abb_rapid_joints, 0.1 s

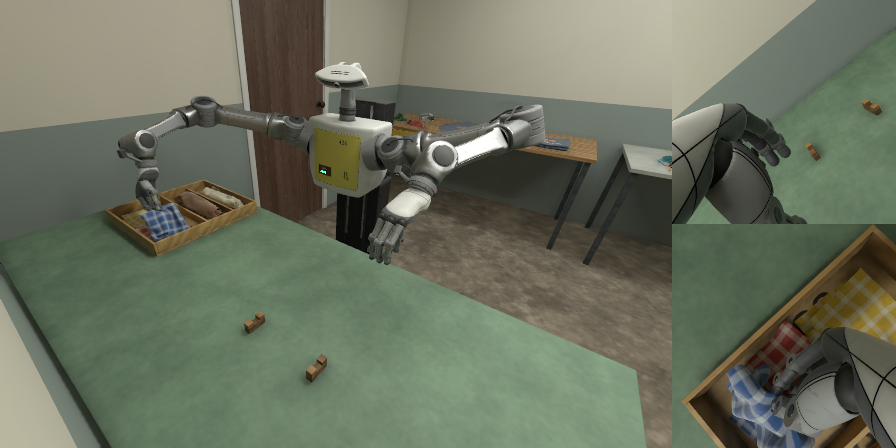R joints 82 79 -91 75 -60 65 -95, 665 -356 921, 0 78 -62, 27 -60 -75, 0, tips 19 52 131, 27 63 136, 6 60 135, -11 55 132. L joints 51 116 -54 134 66 -36 54, 543 442 1023, 20 -2 -98, -97 9 -20, 64, tips 12 -11 134, 25 -91 135, 7 -91 135, -12 -91 131. Torso joints 604. Base. Camera 1074 667 1410, -72 -49 -50, -58 81 3
T_ROB_R: MoveAbsJ [82.0,78.5,-91.2,75.4,-60.0,65.3,-95.1], vmax, fine, tool0;
T_ROB_R: g_MoveTo 0.0;
T_ROB_R: Set_thumb [19.1,52.2,131.2];
T_ROB_R: Set_index [27.5,63.5,136.0];
T_ROB_R: Set_middle [5.9,60.4,135.1];
T_ROB_R: Set_ring [-11.2,55.2,131.7];
T_ROB_L: MoveAbsJ [51.0,115.6,-54.3,134.0,66.5,-35.7,53.9], vmax, fine, tool0;
T_ROB_L: g_MoveTo 64.1;
T_ROB_L: Set_thumb [12.0,-10.6,134.0];
T_ROB_L: Set_index [25.2,-91.2,135.2];
T_ROB_L: Set_middle [6.8,-90.7,135.3];
T_ROB_L: Set_ring [-11.7,-91.4,131.1];
Set_torso [604.3];
Set_base [0.0,0.0,0.0];

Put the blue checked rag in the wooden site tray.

T_ROB_R: MoveAbsJ [81.7,79.1,-90.9,74.0,-59.3,66.5,-96.4], vmax, fine, tool0;
T_ROB_R: Set_thumb [21.1,72.2,121.0];
T_ROB_R: Set_index [22.4,44.1,127.9];
T_ROB_R: Set_middle [5.7,51.9,130.9];
T_ROB_R: Set_ring [-11.2,55.1,131.7];
T_ROB_L: g_MoveTo 64.3;
T_ROB_L: Set_thumb [11.8,-10.3,134.0];
T_ROB_L: Set_index [25.2,-91.4,135.2];
T_ROB_L: Set_middle [6.8,-90.3,135.3];
T_ROB_L: Set_ring [-11.6,-91.0,131.1];
Set_base [0.0,-0.1,0.0];
